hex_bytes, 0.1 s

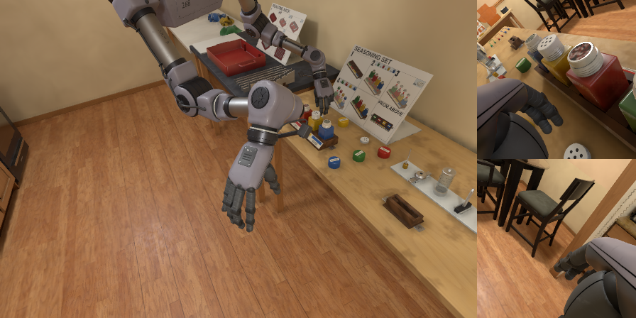R -11 485 408, 8 99 -11, -63 -4 -78, 96, tips 15 -12 123, 26 105 124, 5 106 125, -16 106 122, -40 102 103. L 294 760 1207, 1 100 0, -13 0 99, 58, tips 15 -10 124, 24 -83 125, 5 -83 125, -11 -40 66, -27 -38 59. Base. Camera 809, -8 64 76, 99 13 0

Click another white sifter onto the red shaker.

80080080080080080000080080080080080080080080080080080080080080080080180180480380B80064B800800800800800800800800800800800800800800800800800800
